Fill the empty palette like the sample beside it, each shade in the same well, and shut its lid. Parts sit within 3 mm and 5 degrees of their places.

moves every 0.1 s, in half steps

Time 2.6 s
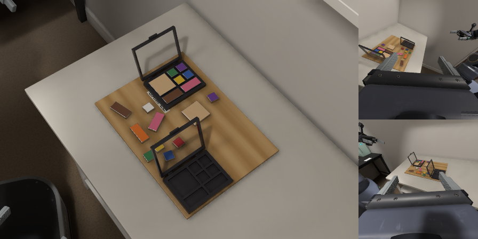C559 R442698315542526587590502456110e375628301 L421697450566526430435473429110e341630449

hold
B502498506
B508491520
R501500499 B515483537
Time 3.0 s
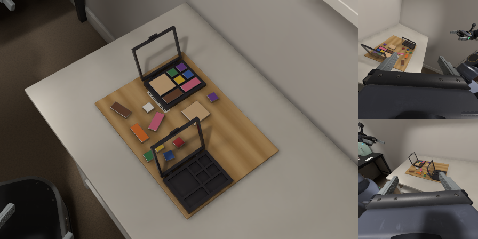C559 R445697317539527588591502459110e378628301 L419697451569525432438473427110e341630448

L504500496 B522477552
B525474561
B525474561
B521478552
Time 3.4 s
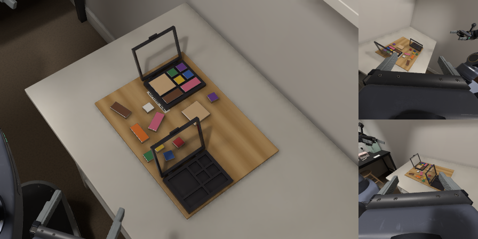C559 R467698327523526594597502475110e401628299 L418697454579526445451473417110e340630439

L496498501 B516484539
B508491522
hold
hold
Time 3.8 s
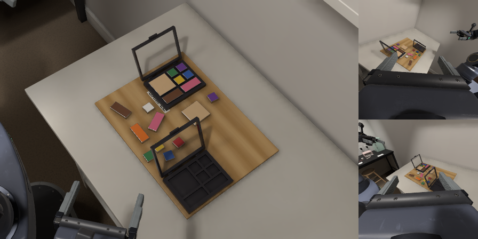C559 R472698331518526595598502481110e411628300 L417697456582526449456473415110e340630435

hold
R500500500
hold
hold
hold
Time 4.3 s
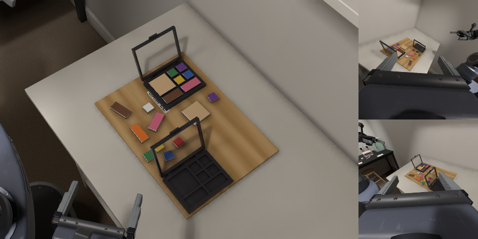C559 R472698331518527595598502480110e411628300 L417697456582526449456473415110e340630435

R502510514500500500460
R504522531497500500460
R508534553493502501460
R510542570489504502460
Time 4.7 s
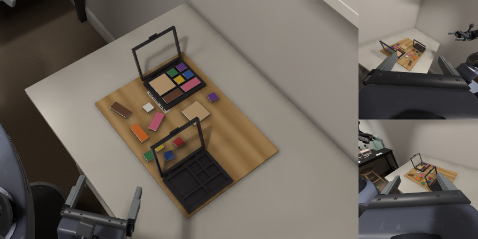C559 R473702337519529594598502480092e411628299 L417697456582526449456473415110e340630435

R509546587481506504460
R507548599479506503463
R505546602477506505500
R506548604477506505500
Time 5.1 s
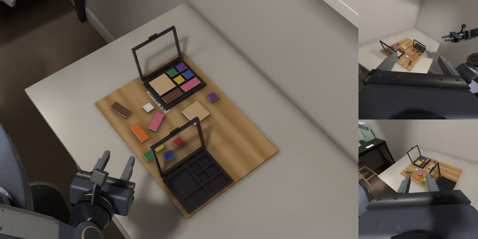C559 R475712357521542588597502476040e412629298 L417697456582526449456473415110e340630435

R509548601477508505500
R509550601477508505500
R512552601477508505500
R515556598477506505500
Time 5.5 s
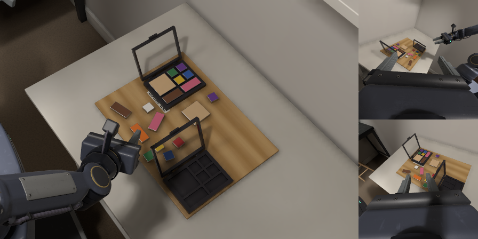C559 R477723379523557579596501471040e426632296 L417697456582526449456473415110e340630435

R516560591479506506500
R518566587479506506500e638566519
R522570580479508506500e641584525
R530576576479508506500e630586549
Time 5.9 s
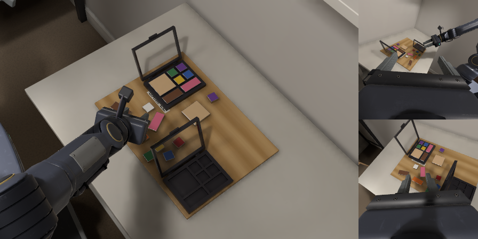C559 R481737397523570568594501467040e453645300 L417697456582526449456473415110e340630435

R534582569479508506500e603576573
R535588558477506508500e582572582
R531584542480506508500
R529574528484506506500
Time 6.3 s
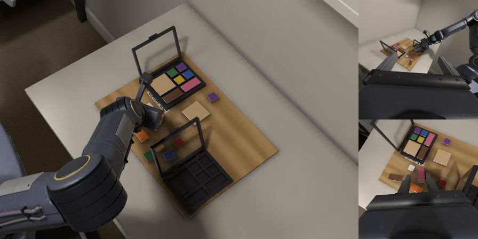C559 R488755410521581555593500463040e471660315 L417697456582526449456473415110e340630435

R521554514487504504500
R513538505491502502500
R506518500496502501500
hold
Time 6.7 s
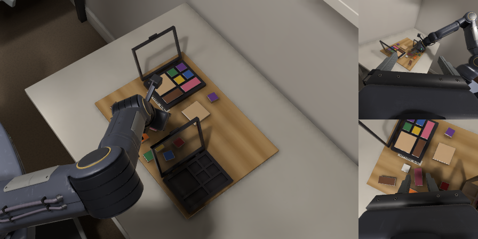C559 R491764412521585549592500461040e475666321 L417697456582526449456473415110e340630435

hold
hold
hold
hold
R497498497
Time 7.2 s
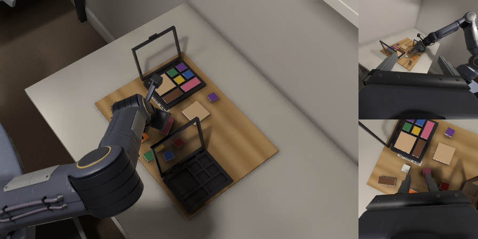C559 R491764412521585549592500461040e476666322 L417697456582526449456473415110e340630435

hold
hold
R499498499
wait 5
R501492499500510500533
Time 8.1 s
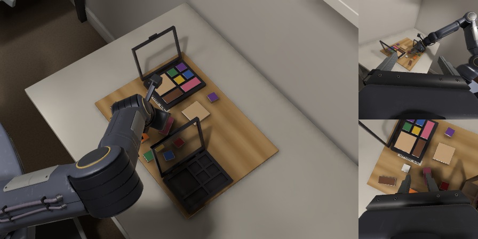C559 R491764412521585549592500460040e475666321 L417697456582526449456473415110e340630435

R504486499500520500500
R507486499500530500500
R509492498500536500500
R510498499500540500500
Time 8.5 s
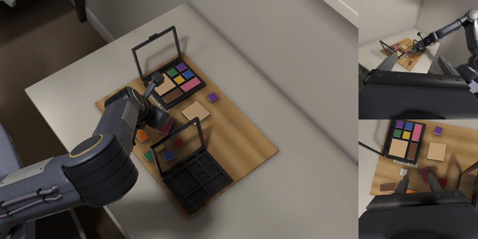C559 R493761412531585543581500441059e473663325 L417697456582526449456473415110e340630435

R510500499499540499500
R509502498499540499500
R509502498500540500500e503510527
R509502498500540500500
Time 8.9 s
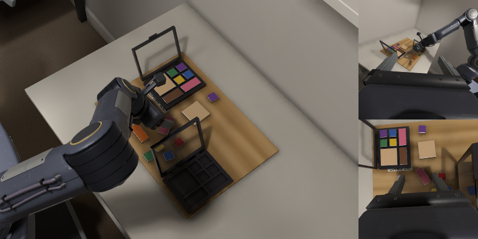C559 R495762412542585532560500420073e473663331 L417697456582526449456473415110e340630435

R506502497500540500500
R506502497501540499500
R506502497501540499500
R506502497500538500500
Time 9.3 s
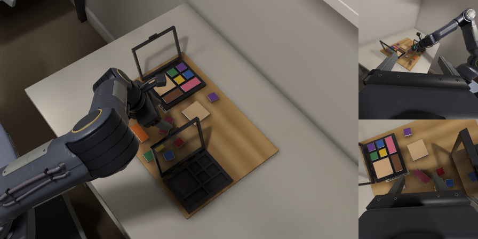C559 R496763412549585520538500408073e473665338 L417697456582526449456473415110e340630435

R503500497500538500500
R502498496500540500500
R502498496500540500500
R502498496500540500500
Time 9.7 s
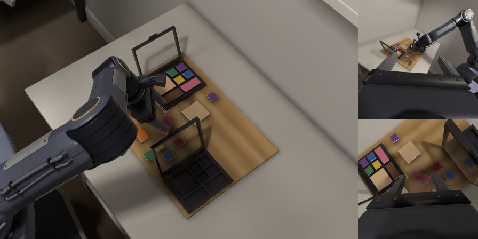C559 R497763411553585504506500400073e472667345 L417697456582526449456473415110e340630435

R502496496500538500500
R499498496500538500500
R497498494499538499500
R497500494499534499500
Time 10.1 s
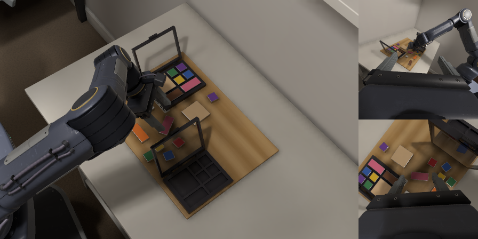C559 R497763410552585488479500402073e471669352 L417697456582526449456473415110e340630435

R497500494500528500500
R496502496500522500500
R497502497500516500500
hold
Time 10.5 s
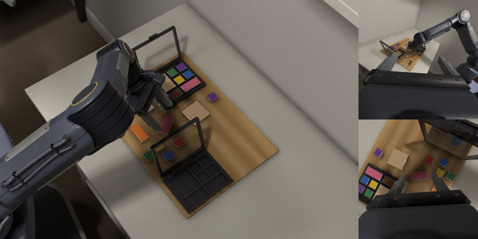C559 R497763410550585481465500406073e470671356 L417697456582526449456473415110e340630435

hold
hold
hold
R506514495
R512530492
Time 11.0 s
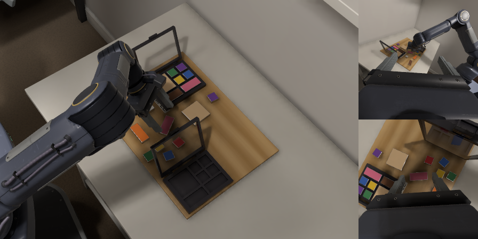C559 R498765410550585481465500406073e470671356 L417697456582526449456473415110e340630435

R514536492
R513530493e513524499
R506522495
R503514497
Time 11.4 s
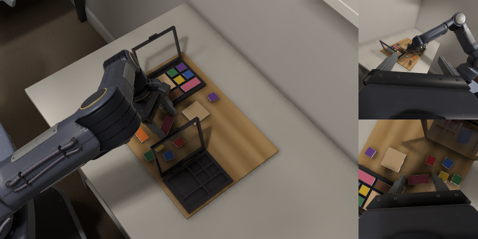C559 R500771409550585481465500406073e472676356 L417697456582526449456473415110e340630435

hold
R499502499
hold
hold
R499498499503500500482
